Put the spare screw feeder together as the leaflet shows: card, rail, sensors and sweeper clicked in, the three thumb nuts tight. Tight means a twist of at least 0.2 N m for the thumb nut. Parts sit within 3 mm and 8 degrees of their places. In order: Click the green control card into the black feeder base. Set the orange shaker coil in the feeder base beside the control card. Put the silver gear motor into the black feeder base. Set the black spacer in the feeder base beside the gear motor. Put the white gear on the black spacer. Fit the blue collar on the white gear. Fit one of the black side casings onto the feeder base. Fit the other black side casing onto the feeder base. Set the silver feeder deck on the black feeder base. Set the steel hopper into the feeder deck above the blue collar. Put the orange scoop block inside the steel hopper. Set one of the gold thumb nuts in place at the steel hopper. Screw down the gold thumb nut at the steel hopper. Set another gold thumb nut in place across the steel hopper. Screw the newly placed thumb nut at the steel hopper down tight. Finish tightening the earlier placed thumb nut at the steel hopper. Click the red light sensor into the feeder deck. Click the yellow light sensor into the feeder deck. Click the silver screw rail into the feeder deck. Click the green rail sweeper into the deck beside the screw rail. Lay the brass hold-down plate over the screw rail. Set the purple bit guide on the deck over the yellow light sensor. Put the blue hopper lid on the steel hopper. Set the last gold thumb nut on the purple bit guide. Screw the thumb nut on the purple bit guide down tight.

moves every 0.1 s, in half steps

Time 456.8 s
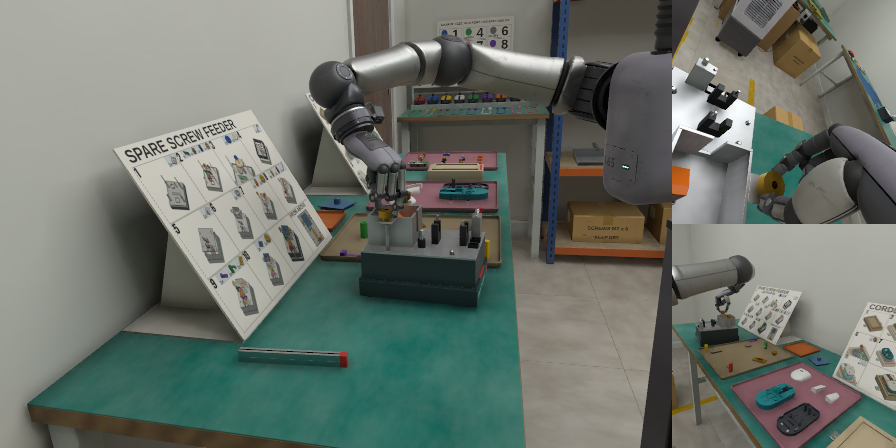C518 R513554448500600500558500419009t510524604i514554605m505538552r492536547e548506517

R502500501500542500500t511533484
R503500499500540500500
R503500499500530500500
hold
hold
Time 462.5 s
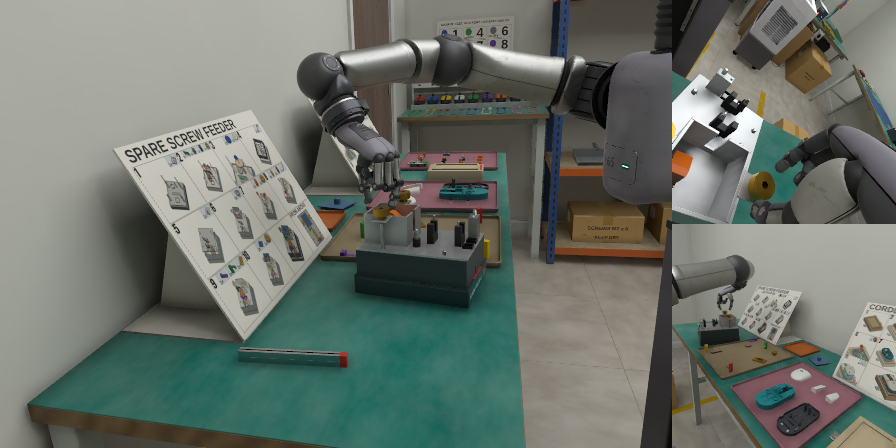C518 R511551450500600500570500429020t512517604i513562606m505537562r492534555e547506513

R504514498
R504514498
R503512499
R503510499
hold
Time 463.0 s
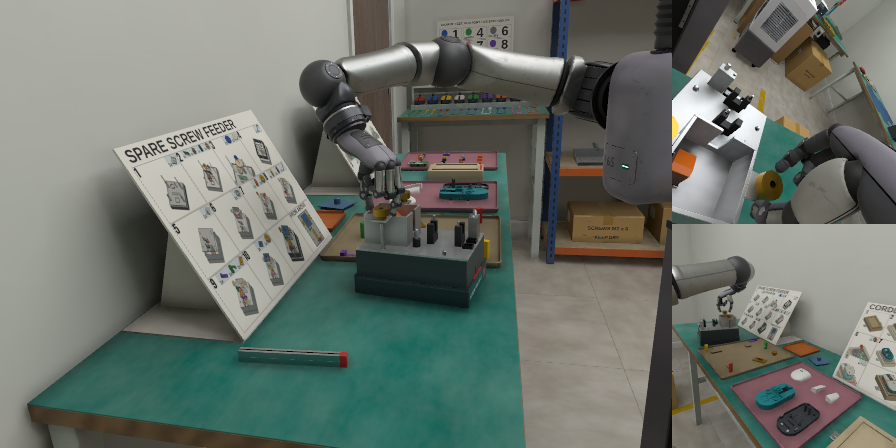C518 R511554450500600500569500428020t512517604i513562606m505537562r492534555e547506514

hold
hold
hold
Rt500504501i500495500
R501498498
Rt500504500
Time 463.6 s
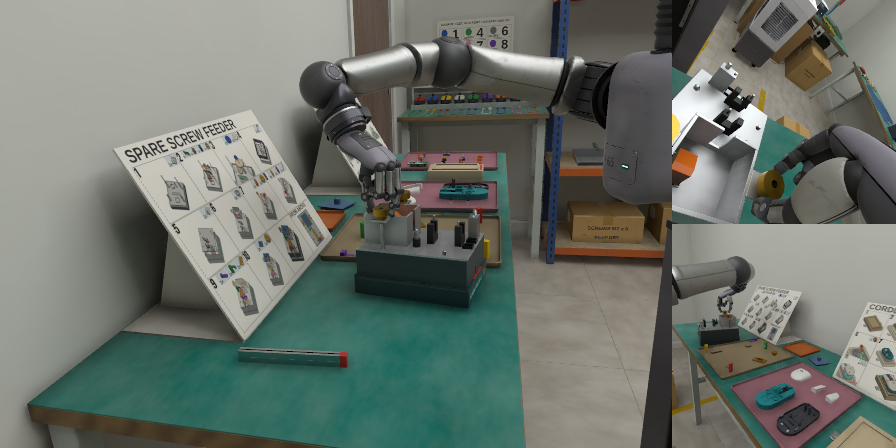C518 R511554450500600500569500428015t513520605i513558606m505537562r492534555e547506514

Rt501508498i501491498
Rt500502500i500499500
Ri500499500
Rt501512497i502486496m500500499r500500499
Rt502525490i504473489m500500497r500500497
Rt504534484i506466482
Rt503532484m500500497
Rt503533484i506466481m500500497r500500498
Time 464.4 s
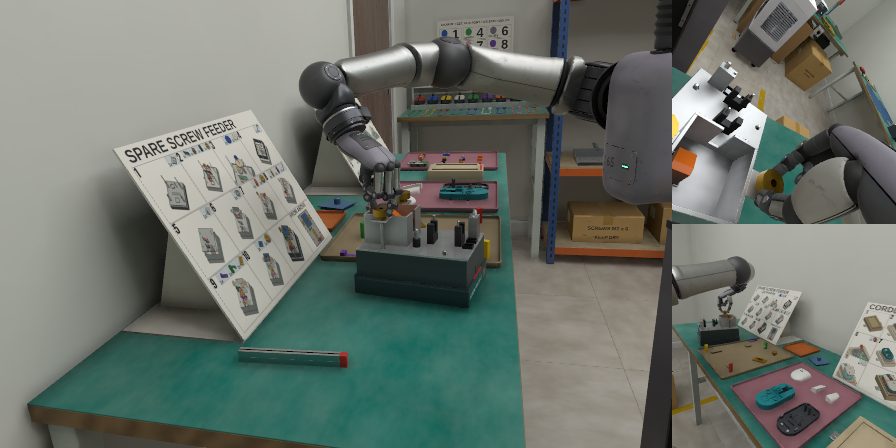C518 R511554450500600500569500428008t514525604i513555605m506537559r492534552e547506513

Rr500500498
Ri507466482m500500497r500500498
hold
Rt502532484m500500498r500500498
Rm500500498
hold
Rm500501498r500501498
R503498499500510500500
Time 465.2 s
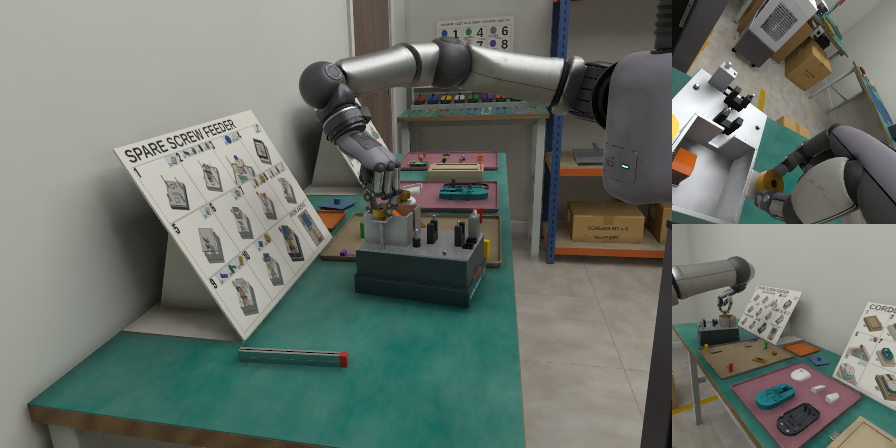C518 R511554450500600500569500428008t514525604i513554605m506537554r492534548e547506513

R503500499500522500500
R503500499500532500500
R503500499500534500500r500501500
R503500499500526500500
hold
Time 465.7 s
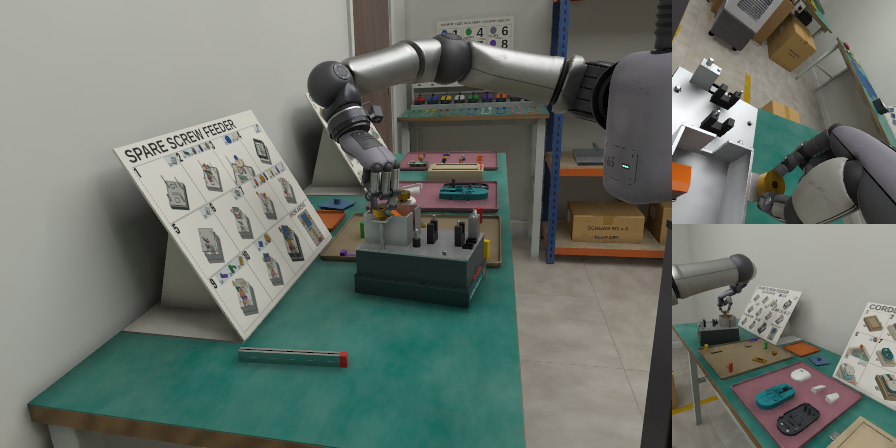C518 R511554450500600500555500416009t510525604i513554605m506538553r492536547e548505518

hold
hold
hold
R501500498500514500500e503502514
R501500498500526500500
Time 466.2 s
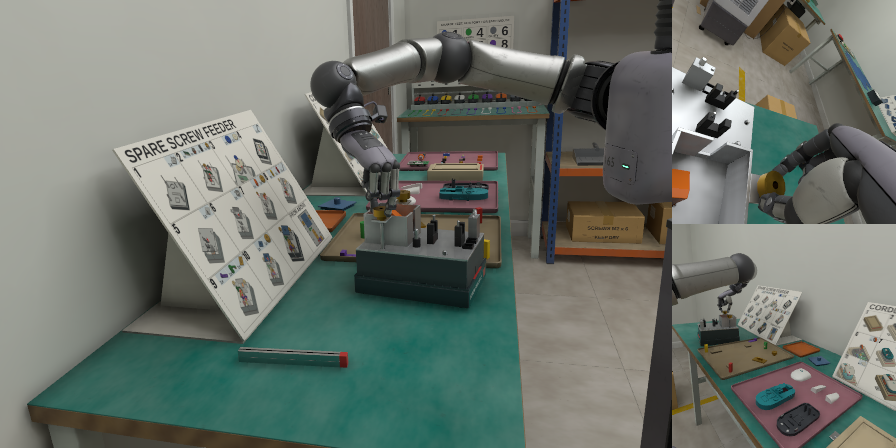C518 R511554450500600500550500413009t509525604i513554605m506538553r492536547e549505520

R501500498500538500500t508533484
R499500497500540500500
R499500497500530500500
hold
Rt512533484i506468483
